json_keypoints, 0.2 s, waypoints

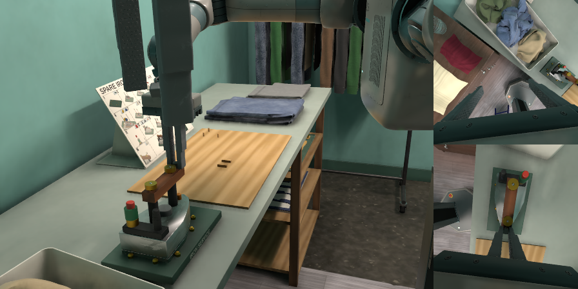R 543 -49 171, 0 1 -100, 96 -27 0, 15. L 442 480 470, 0 0 -100, 50 -86 0, 128. Base. Camera 338 871 565, 11 -93 -35, -99 -10 -4
{"right": {"points": [543.1, -50.0, 290.9, 526.6, -44.4, 170.9, 560.1, -53.8, 170.9]}, "left": {"points": [441.7, 480.5, 590.2, 479.0, 416.2, 470.4, 404.6, 544.1, 470.0]}, "base": [0.0, 0.0, 0.000]}

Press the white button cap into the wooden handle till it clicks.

{"right": {"points": [544.4, -48.5, 294.8, 534.4, -46.0, 174.8, 553.8, -51.4, 174.7]}, "left": {"points": [443.7, 480.9, 589.9, 480.8, 416.6, 470.1, 406.4, 544.5, 469.8]}, "base": [0.1, 0.2, 0.001]}
